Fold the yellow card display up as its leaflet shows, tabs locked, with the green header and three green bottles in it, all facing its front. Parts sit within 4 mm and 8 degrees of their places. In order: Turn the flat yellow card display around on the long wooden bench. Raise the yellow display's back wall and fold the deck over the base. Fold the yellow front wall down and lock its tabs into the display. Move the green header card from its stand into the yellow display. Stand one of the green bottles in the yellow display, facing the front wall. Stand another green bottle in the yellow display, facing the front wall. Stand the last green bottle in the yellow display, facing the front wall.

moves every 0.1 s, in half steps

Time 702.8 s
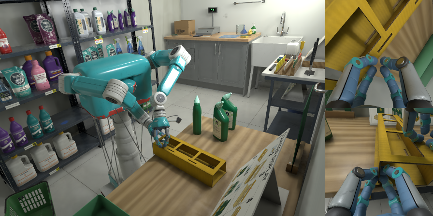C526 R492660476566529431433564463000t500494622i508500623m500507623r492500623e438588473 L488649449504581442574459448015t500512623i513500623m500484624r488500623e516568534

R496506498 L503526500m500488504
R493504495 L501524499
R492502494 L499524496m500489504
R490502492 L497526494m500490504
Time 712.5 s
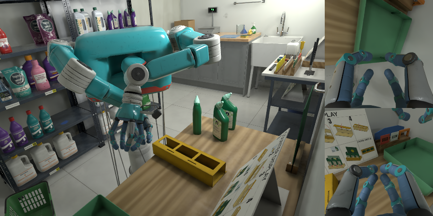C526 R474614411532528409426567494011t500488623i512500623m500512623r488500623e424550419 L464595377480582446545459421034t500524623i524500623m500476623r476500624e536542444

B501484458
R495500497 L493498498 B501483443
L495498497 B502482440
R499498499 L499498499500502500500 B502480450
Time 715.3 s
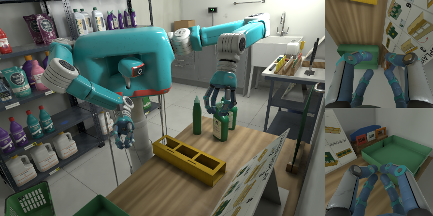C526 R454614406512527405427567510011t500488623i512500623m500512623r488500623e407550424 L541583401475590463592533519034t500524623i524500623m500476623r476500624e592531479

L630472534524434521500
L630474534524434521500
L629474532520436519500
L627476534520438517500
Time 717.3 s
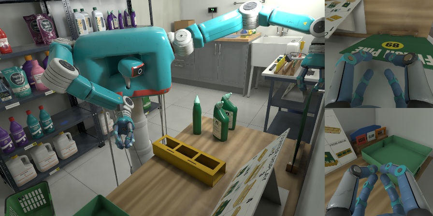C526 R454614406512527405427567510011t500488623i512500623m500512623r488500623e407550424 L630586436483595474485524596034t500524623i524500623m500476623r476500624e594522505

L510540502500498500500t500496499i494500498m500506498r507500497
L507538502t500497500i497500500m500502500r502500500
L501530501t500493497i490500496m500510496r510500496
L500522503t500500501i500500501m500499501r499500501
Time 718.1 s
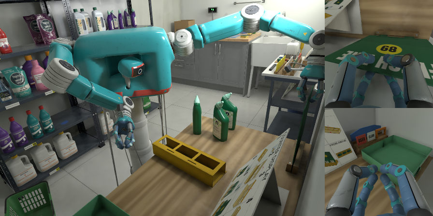C526 R454614406512527405427567510011t500488623i512500623m500512623r488500623e407550424 L631595436483595474485524596026t500520623i520500622m500481622r481500622e595525503

Lt500496500
Lt500495500i496500500
Lt500495500i495500500m500505500r505500500
Lt500496500i495500500m500505500r505500500
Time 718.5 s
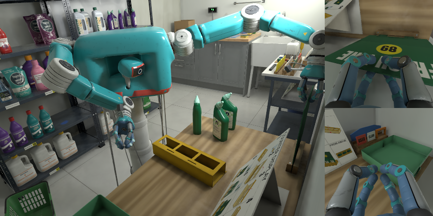C526 R454614406512527405427567510011t500488623i512500623m500512623r488500623e407550424 L631595436483595474485524596016t500514623i515500623m500485623r485500623e595525503

Lt500495500i495500500m500505500r505500500
Lt500495500i495500500m500505500r505500500
Lt500495500i495500500m500505500r505500500
Lt500495500i495500500m500505500r505500500
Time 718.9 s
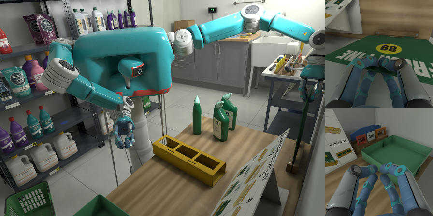C526 R454614406512527405427567510011t500488623i512500623m500512623r488500623e407550424 L631595436483595474485524596007t500510624i510500624m500489624r490500624e595525503

Lt500501500i494500500m500501500r501500500
Lt500494497i492500496m500509495r509500495
Lt500484489i478500484m500524483r524500483
Lt500475481i467500470m500534470r535500470
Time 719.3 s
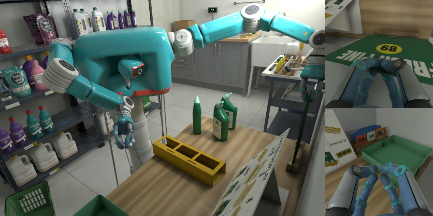C526 R454614406512527405427567510011t500488623i512500623m500512623r488500623e407550424 L631595436483595474485524596002t500507622i507500623m500492623r492500623e595525503

Lt500474479i466500467m500535467r536500467
L501494501t500475480r535500468
L501482501
L499468501t500476481
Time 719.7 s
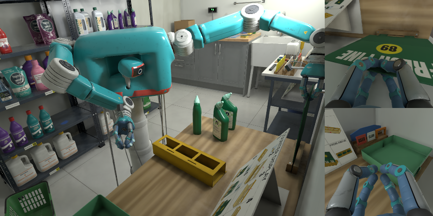C526 R454614406512527405427567510011t500488623i512500623m500512623r488500623e407550424 L632593436483595474485524596001t500507622i507500622m500492622r492500622e595525503

L499454501
L499444501
L500444503
L500454503
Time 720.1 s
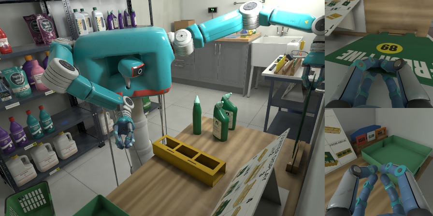C526 R454614406512527405427567510011t500488623i512500623m500512623r488500623e407550424 L631582436483595474485524596001t500507622i507500622m500492622r493500622e594522505

L501472501
hold
hold
L499498501
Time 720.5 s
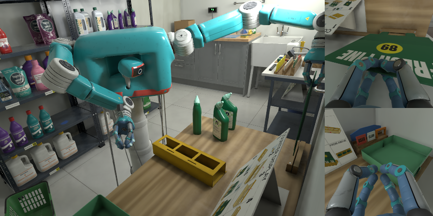C526 R454614406512527405427567510011t500488623i512500623m500512623r488500623e407550424 L632580436483595474484524596001t500507622i507500622m500492622r493500622e594522505

L496496501
L486492502501504499500
L470486500500508497500
L446476500500512497500
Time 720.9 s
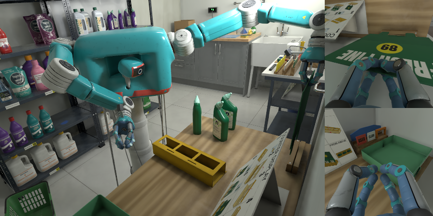C526 R454614406512527405427567510011t500488623i512500623m500512623r488500623e407550424 L628579436483595475488523596001t500507622i507500622m500492622r493500622e594520507

L428470500502518496500
L405466499503528495500
L387466497504536496500
L378468496504544496500
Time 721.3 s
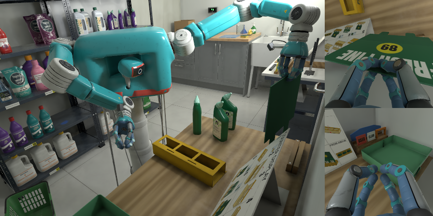C526 R454614406512527405427567510011t500488623i512500623m500512623r488500623e407550424 L605572435481597482512521597001t500507622i507500622m500492622r493500622e591514513

L377472495503548495500
L376480493504552496500
L376486493506554497500
L376490491504556499500
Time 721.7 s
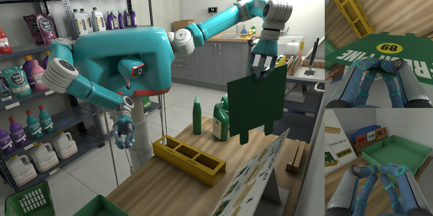C526 R454614406512527405427567510011t500488623i512500623m500512623r488500623e407550424 L580568434480598491545517587001t500507622i507500622m500492622r493500622e591514511

L374492492503558500500
L373490493504558502500
L374488495504556504500e508540413
L376486493503556506500e499538404
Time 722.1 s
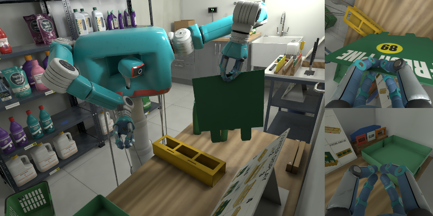C526 R454614406512527405427567510011t500488623i512500623m500512623r488500623e407550424 L549566432478597505581516556001t500507622i507500622m500492622r493500622e594522496

L376484496503554506500e489536395
L377482498502550509500
L384482499502544509500
L395484503501536507500
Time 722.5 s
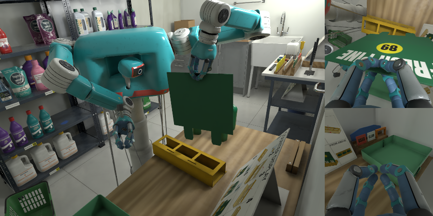C526 R454614406512528405427567510011t500488623i512500623m500512623r488500623e407550424 L522563432476596515595520523001t500507622i507500622m500492622r493500622e589530472

L409488504501530507500
L429504502503522506500
L446522500501516504500i466500466m500534468r534500468
L466542501500514506500
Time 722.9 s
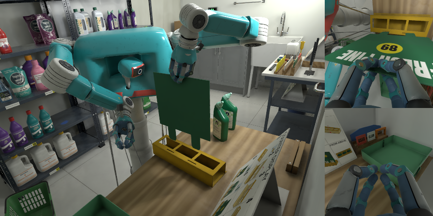C526 R454614406512528405427567510011t500488623i512500623m500512623r488500623e407550424 L508566432476595520597523508001t500507622i507500622m500492622r493500622e581533457

L480556502500514506500
L491554502
L497542503
L500522503
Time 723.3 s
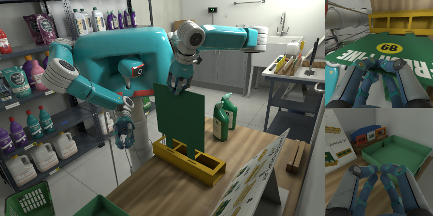C526 R454614406512528405427567510011t500488623i512500623m500512623r488500623e407550424 L506577432475594521597525503001t500507622i507500622m500492622r493500622e581539456

L501506501
hold
hold
L501506504
L503516506500498500500
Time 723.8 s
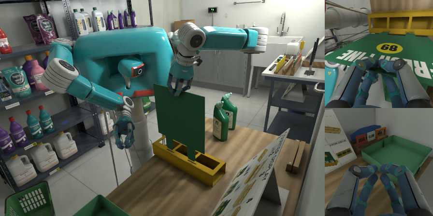C526 R454614406512527405427567510011t500488623i512500623m500512623r488500623e407550424 L506578432475594521597525503001t500507622i507500622m500492622r493500622e581540456

L501512504
L500502503
hold
hold
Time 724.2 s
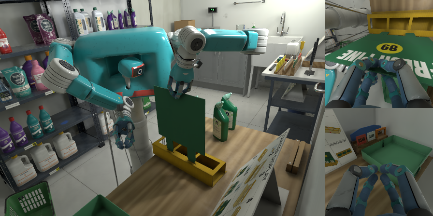C526 R454614406512527405427567510011t500488623i512500623m500512623r488500623e407550424 L506580433475594521597525504001t500507622i507500622m500492622r493500622e582541457

hold
L500498500
hold
L499502501
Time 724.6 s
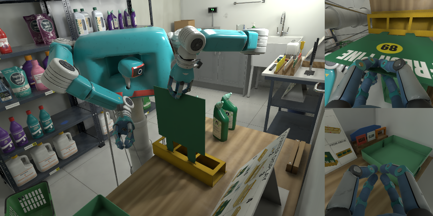C526 R454614406512527405427567510011t500488623i512500623m500512623r488500623e407550424 L506580432475594521597525504001t500507622i507500622m500492622r493500622e582541457

L499508501
L499510501
hold
L500500503t500477482m499534469
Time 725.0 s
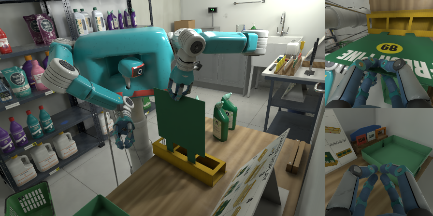C526 R454614406512527405427567510011t500488623i512500623m500512623r488500623e407550424 L506582432475594521597525504001t500507622i507500622m500492622r493500622e582542457

hold
hold
L501500501
L503512503
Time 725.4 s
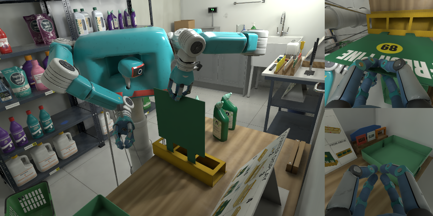C526 R454614406512527405427567510011t500488623i512500623m500512623r488500623e407550424 L506583432475594521597525504001t500507622i507500622m500492622r493500622e582542457

L505526506499500501500
L507532507497500503500
L507532507
L504532504499500501500
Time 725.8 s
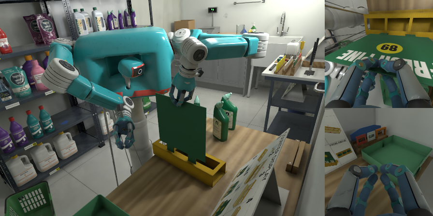C526 R454614406512527405427567510011t500488623i512500623m500512623r488500623e407550424 L508590433474594520596526504001t500507622i507500622m500492622r493500622e583545459

L503534500
L500530500
L499524501
L500512503
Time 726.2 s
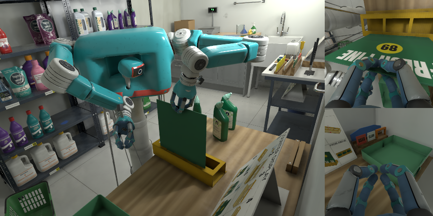C526 R454614406512528405427567510011t500488623i512500623m500512623r488500623e407550424 L508597433473594520596527503001t500507622i507500622m500492622r493500622e584549460

hold
L501502501
hold
L500502500
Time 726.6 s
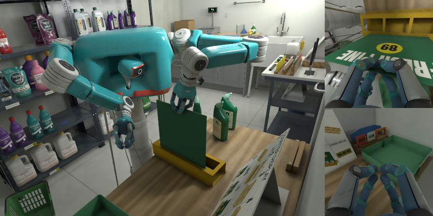C526 R454614406512527405427567510011t500488623i512500623m500512623r488500623e407550424 L508597433473594520596527503001t500507622i507500622m500492622r493500622e584549460

L493502493504500496500
L489502485509502495500t500482487i471500475m499528478r528500478
L492502488t500494496i489500493m500511494r511500494
Lt500501500i501500500m500499500r499500500
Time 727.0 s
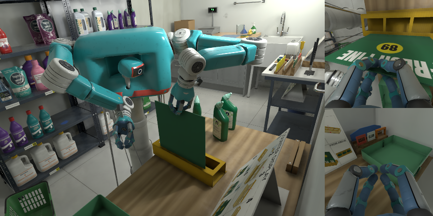C526 R454614406512528405427567510011t500488623i512500623m500512623r488500623e407550424 L506597431475594523597525503002t500507622i507500622m500492622r493500622e581550456

Lt500502500i502500500m500498500r498500500
Lt500503500i503500500m500497500r497500500
Lt500504500i504500500m500496500r496500500
Lt500512500i512500500m500488500r488500500
